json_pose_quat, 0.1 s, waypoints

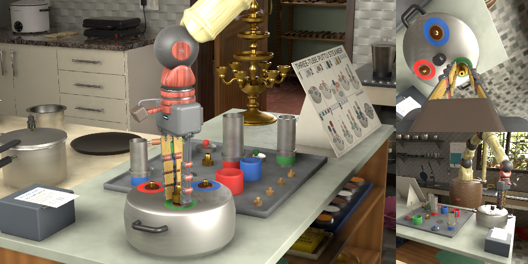R 505 499 127, 0 -1 -100, -89 46 0, 30. Base. Camera -153 1505 571, 50 -82 -26, -85 -52 -1
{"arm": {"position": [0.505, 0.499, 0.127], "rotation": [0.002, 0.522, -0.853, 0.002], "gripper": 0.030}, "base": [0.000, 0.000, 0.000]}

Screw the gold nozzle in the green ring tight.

{"arm": {"position": [0.506, 0.499, 0.127], "rotation": [0.003, 0.482, -0.876, 0.002], "gripper": 0.039}}
